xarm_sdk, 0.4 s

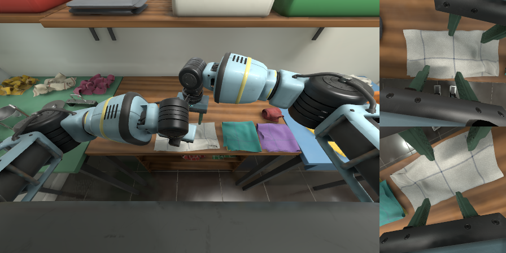R 531 -8 850, -2 1 -100, 17 98 1, 58. L 445 41 847, 31 2 -95, -18 -98 -8, 58. Base. Head 0 54. Camera 198 0 1268, 58 0 -81, 0 -100 0
right.set_servo_cartesian([530.6, -7.9, 849.8, 179.6, -1.5, 170.0])
right.set_gripper_position(447)
left.set_servo_cartesian([444.9, 41.1, 847.4, -175.2, -17.4, -11.7])
left.set_gripper_position(445)
base.move(0.0, 0.0, 0.0)
head.move(0.1, 54.4)

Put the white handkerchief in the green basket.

right.set_servo_cartesian([533.1, 10.1, 837.2, 179.9, -5.8, 181.5])
right.set_gripper_position(471)
left.set_servo_cartesian([447.5, 15.8, 838.9, -179.4, -16.9, 1.7])
left.set_gripper_position(468)
head.move(0.0, 54.3)
